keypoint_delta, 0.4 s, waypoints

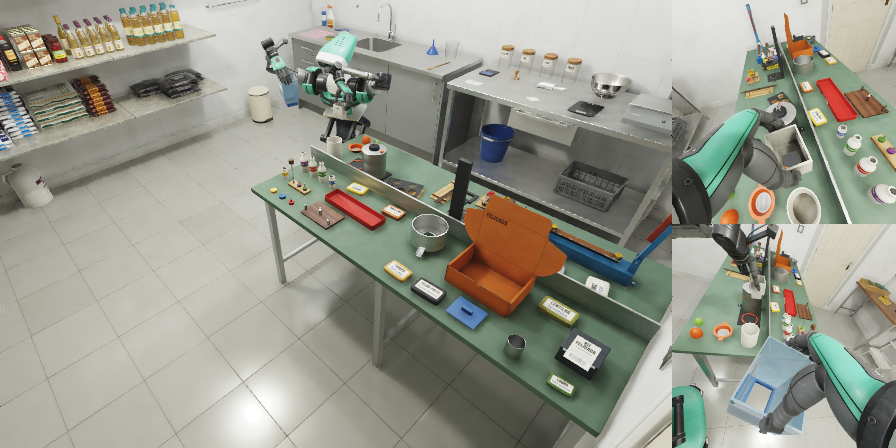R -322 828 2405, 27 96 10, 35 0 -94, 96, tips 15 -21 118, 21 111 122, 4 110 124, -12 109 121, -28 102 104. L -1 906 2146, -26 91 -34, -79 1 62, 60, tips 15 -8 124, 23 -84 125, 6 -84 125, -10 -43 56, -22 -42 51. Base. Camera 2076, -2 63 77, 100 3 0

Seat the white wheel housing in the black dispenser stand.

R500499501499501499500500500t497507502i500494502m501493501r501494502l499501499 L501500500510498492487500511t501475497i499513499m500511498r500500500l500500500 B424571492
